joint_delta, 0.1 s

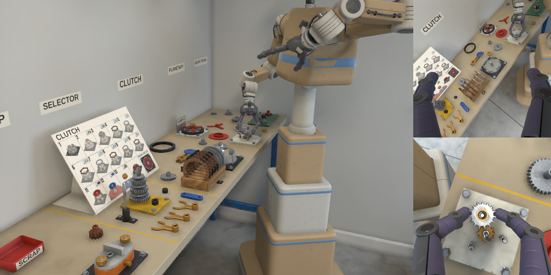R joints -1 34 -33 108 -58 -38 115, 227 -148 922, 11 47 -87, 97 -23 0, 33, tips 0 -25 146, 0 25 146. L joints 71 119 -63 121 -45 58 129, 248 386 1342, 36 -77 -53, -92 -21 -32, 126, tips 0 75 146, 0 -74 147. Torso joints 727. Base. Camera 633 1641 1511, -10 -94 -32, -99 11 0

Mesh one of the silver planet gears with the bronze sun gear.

R497497498489513502484485t500516495i500477492 B500500500
